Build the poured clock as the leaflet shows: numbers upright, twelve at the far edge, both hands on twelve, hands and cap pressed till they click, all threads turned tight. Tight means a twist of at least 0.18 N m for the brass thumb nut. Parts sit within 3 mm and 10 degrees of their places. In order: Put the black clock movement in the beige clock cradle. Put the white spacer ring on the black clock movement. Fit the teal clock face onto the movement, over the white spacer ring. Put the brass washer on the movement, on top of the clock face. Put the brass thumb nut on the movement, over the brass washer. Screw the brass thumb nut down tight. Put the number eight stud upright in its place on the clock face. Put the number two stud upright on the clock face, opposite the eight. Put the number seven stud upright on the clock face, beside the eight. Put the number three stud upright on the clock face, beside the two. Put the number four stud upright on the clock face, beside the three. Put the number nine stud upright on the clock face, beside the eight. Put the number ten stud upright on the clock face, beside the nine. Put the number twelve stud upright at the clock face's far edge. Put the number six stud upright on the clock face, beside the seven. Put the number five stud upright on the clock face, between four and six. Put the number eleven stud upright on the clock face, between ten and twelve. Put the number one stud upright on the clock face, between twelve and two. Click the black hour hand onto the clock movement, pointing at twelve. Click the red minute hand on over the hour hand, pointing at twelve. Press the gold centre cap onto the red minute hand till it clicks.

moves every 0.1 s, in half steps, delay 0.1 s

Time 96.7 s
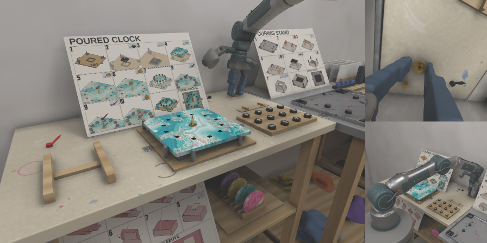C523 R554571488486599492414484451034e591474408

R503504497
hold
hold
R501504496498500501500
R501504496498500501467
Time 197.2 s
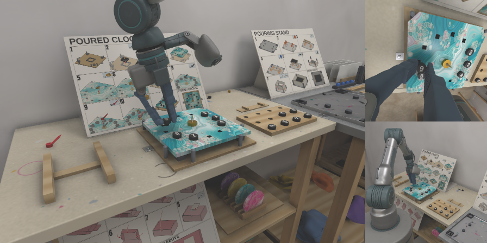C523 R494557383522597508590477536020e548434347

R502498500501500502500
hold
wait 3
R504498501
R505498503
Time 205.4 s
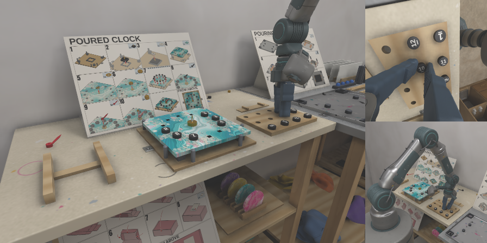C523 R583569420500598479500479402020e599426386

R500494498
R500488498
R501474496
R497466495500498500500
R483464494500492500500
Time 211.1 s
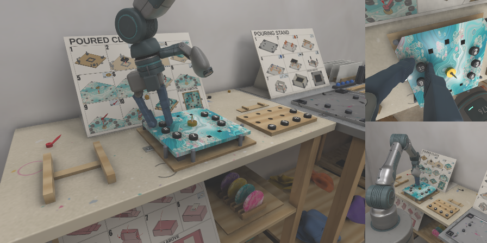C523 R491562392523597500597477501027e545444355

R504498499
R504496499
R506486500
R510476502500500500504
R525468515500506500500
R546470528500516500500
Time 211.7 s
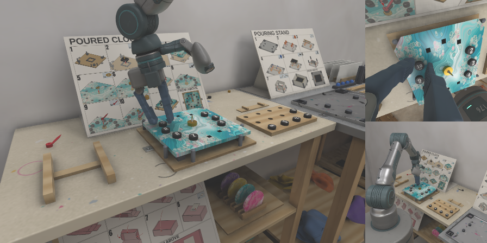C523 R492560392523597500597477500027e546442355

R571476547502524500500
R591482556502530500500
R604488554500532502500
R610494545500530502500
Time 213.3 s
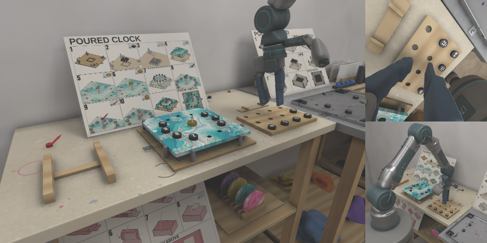C523 R581561424516598487577479439031e593422379

R584506519500510498500
R555502510500506498500
R526500505
hold
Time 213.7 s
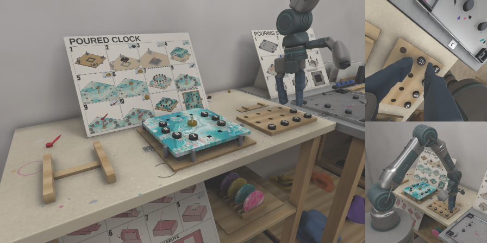C523 R597562428515598486573479435031e603422383

hold
hold
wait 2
R499496496
hold
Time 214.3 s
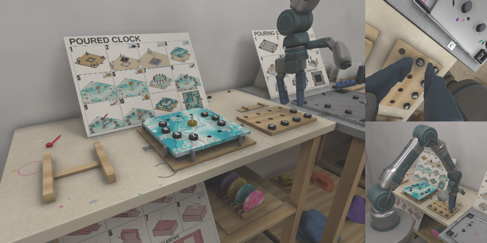C523 R597562428516598486573479435031e603422383

hold
hold
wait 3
R500506498500502500496
R502516499500502502500
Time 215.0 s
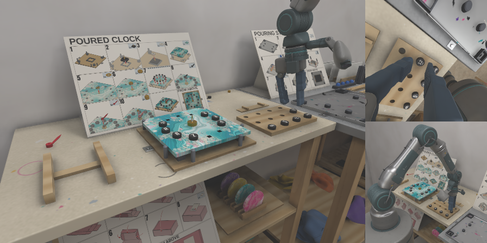C523 R597562428516598486573479435031e603422383

R504524499500502502500
R505526497
R503520497
R500512498
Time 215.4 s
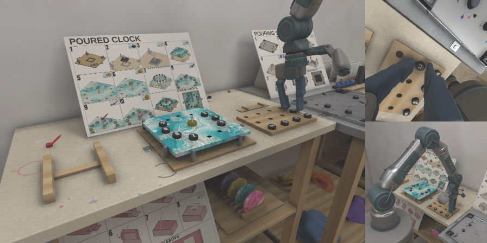C523 R598568428515598486572479434027e603425386

R498506500
R498504500
hold
hold
R501502496500500500474
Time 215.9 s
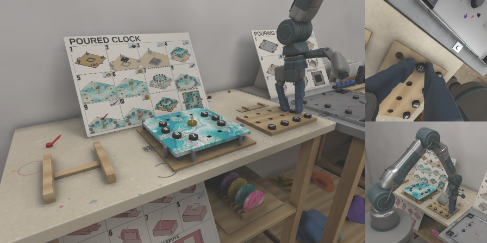C523 R597569428515598486572480434026e602426387

hold
hold
hold
hold
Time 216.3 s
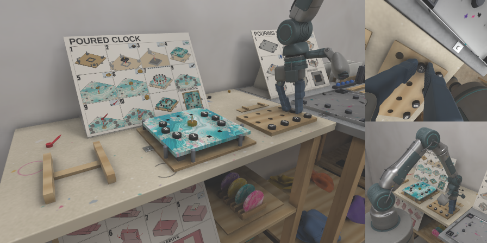C523 R597569428514598486572480434020e602426387

hold
R501496496
R501488496
R500474498
R497466497
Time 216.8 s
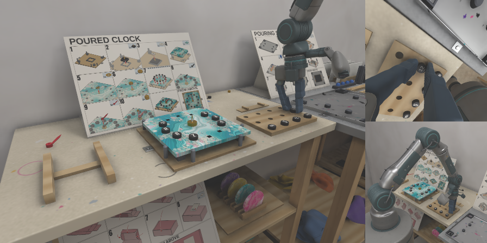C523 R598568428515598486572480434020e603426387

R483464494
R463468491
R430474484
R402482479
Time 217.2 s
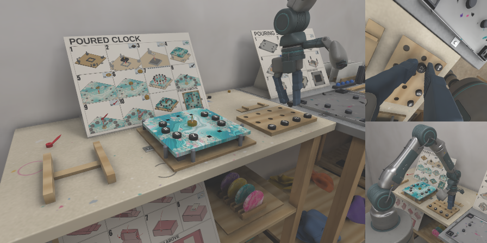C523 R592561427515598486572480434020e601422383

R386484477498500500500
R382484476
R380484475
R380484475
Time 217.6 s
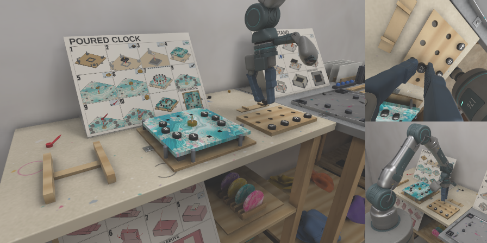C523 R568558422516598486572478434020e589423378

R380486475
R380486475
R380486477
R380486477
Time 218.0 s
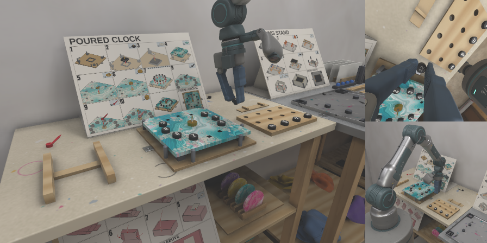C523 R542556417516598485572478434020e577426374

R380488477
R382492476
R384502476500500500500
R391510476
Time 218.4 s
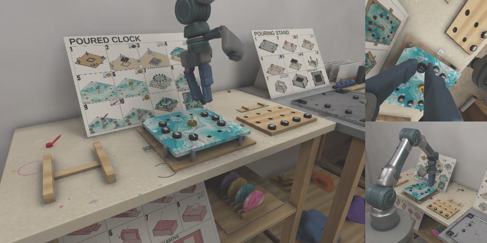C523 R517554412516598485572478434020e564433370

R414512480
R446508486
R477502494
R494498499
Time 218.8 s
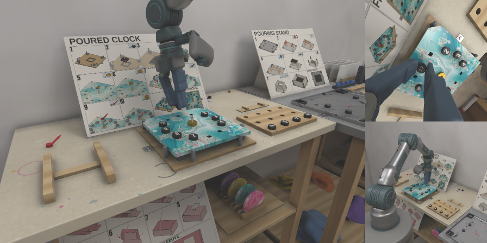C523 R501556408517597485572478434020e554442368

hold
hold
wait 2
R504498501
hold
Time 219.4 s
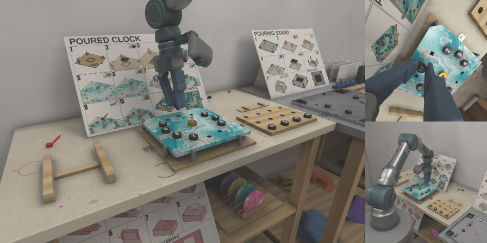C523 R500556408516598485572478434020e554443368

hold
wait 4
R501506494498500500500
R500516492498498500500
R500526492
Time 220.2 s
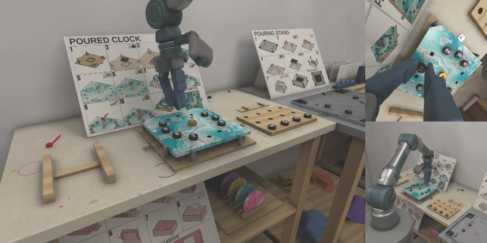C523 R501557408516598485572478434020e554443368

R500526494500498500500
R501518494
R500510498
hold
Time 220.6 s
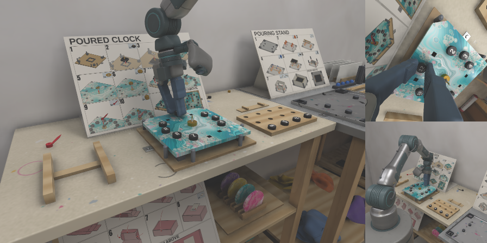C523 R500562407517597484573477435020e552446369

R502500499
R502498499
hold
R502498499500500500510
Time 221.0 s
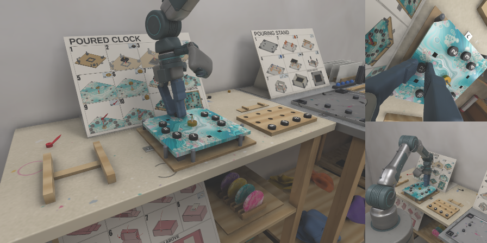C523 R500563407516597484573477435020e552447369

R502498499500500500507
hold
hold
R500502500
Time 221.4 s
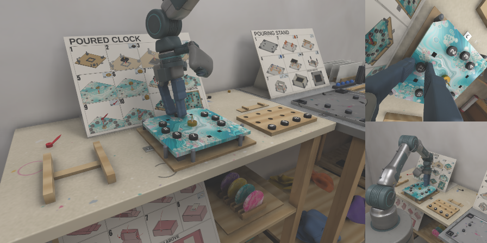C523 R500562407516597485573478435027e552446369

hold
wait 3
R502498499
R503494497
R505484497
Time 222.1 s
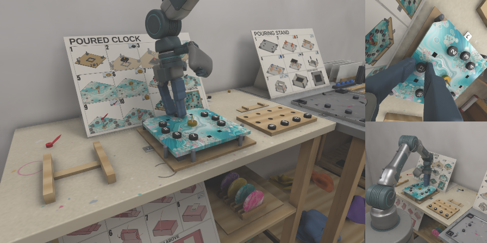C523 R500562407517597485573477435027e552446369

R512472495500506500504
R536468489502526500500
R564470483502548500500
R592478478500570498500
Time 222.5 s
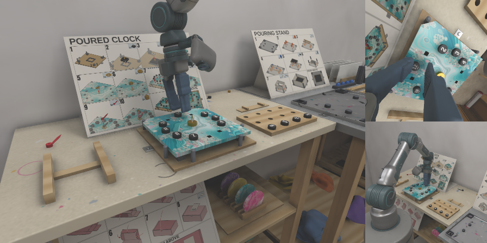C523 R505558406514598483564478426031e555441368

R609484476500584498500
R616494474500594500500
R616500474500600500500
R616508476500600498500
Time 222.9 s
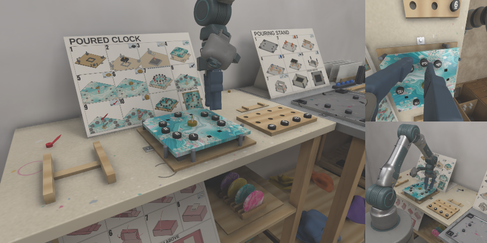C523 R528556401502598479507479403031e570425367

R615512480500598498500
R614516482500594500500
R610520483500588500500
R586518487500568498500
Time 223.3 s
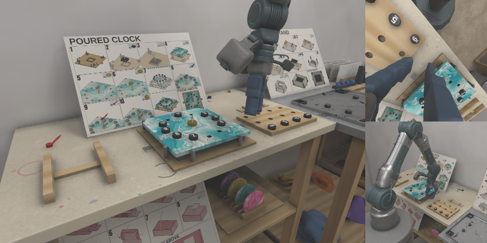C523 R552559398487598483440478423031e586416368

R558512490502544499500
R528506495502522499500
R509500496
hold
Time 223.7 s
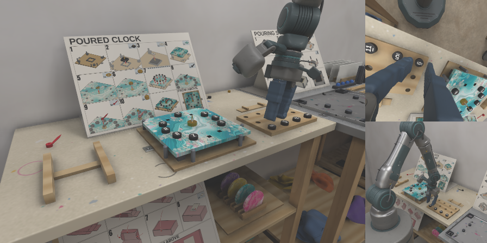C523 R563562397483598488420479444031e594413369

hold
hold
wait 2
R499498496
hold
